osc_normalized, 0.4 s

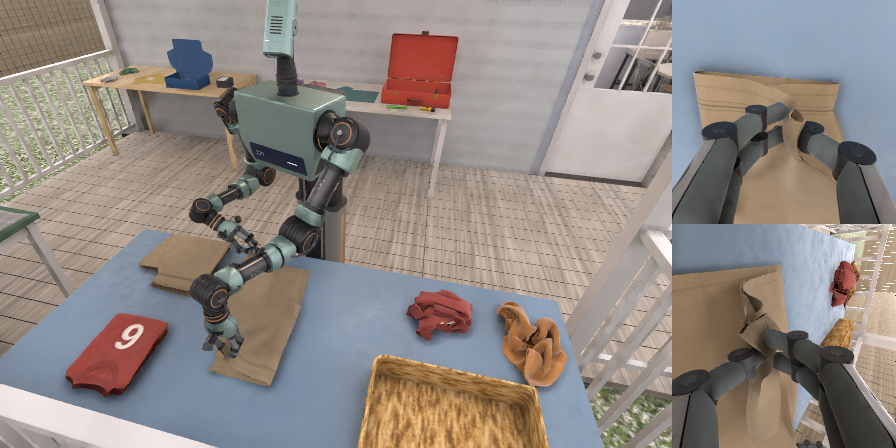R 237 -53 904, -23 82 -53, -19 50 85, 0, tips 0 -21 143, 12 -8 143, -12 -5 144. L 576 172 878, -2 3 -100, 35 -94 -4, 0, tips 0 10 146, 12 -5 148, -12 -4 147. Base. Camera 916 743 1761, -67 -44 -59, -55 83 1

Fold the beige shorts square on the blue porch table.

[-0.007, -0.013, -0.024, -0.008, -0.003, 0.007, 1.00, 0.000, 0.000, 0.000, 0.000, 0.000, 0.000, 0.000, 0.000, 0.000, 0.003, -0.012, -0.022, 0.014, 0.006, 0.000, 1.00, 0.000, 0.000, 0.000, 0.000, 0.000, 0.000, 0.000, 0.000, 0.000, 0.000, 0.000, 0.000]
